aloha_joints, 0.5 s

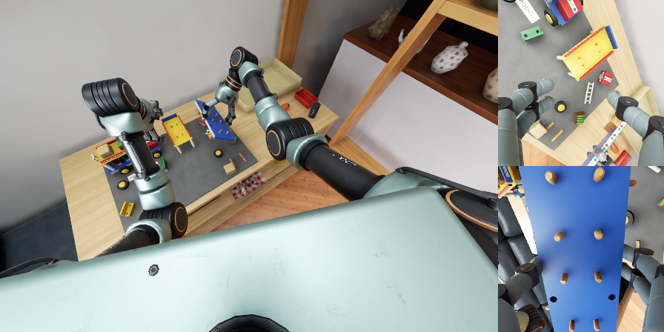R joints 55 -13 43 31 -105 96, 604 23 1000, -23 57 -78, 13 -78 -61, 81, tips 0 -49 145, 12 49 147, -12 49 146. L joints 25 -8 116 -9 -112 162, 570 214 1060, 48 2 -88, 86 -24 46, 61, tips 0 39 145, 12 -38 147, -12 -39 147. Torso joints 770. Base. Camera 117 -13 1512, 45 -9 -89, -21 -98 0
[0.432, -0.135, 2.022, -0.166, -1.948, 2.826, 0.48, 0.000, 0.039, 0.145, 0.012, -0.038, 0.147, -0.012, -0.039, 0.147, 0.964, -0.224, 0.755, 0.546, -1.830, 1.668, 0.64, 0.000, -0.049, 0.145, 0.012, 0.049, 0.147, -0.012, 0.049, 0.146, 0.770, 0.000, 0.000, 0.000]

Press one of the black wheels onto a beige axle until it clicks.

[0.397, 0.073, 1.977, 0.045, -1.950, 2.227, 0.48, 0.000, 0.039, 0.145, 0.012, -0.038, 0.147, -0.012, -0.040, 0.147, 0.964, -0.223, 0.758, 0.547, -1.832, 1.669, 0.53, 0.000, -0.005, 0.134, 0.012, 0.013, 0.141, -0.012, 0.013, 0.141, 0.770, 0.000, 0.000, 0.000]
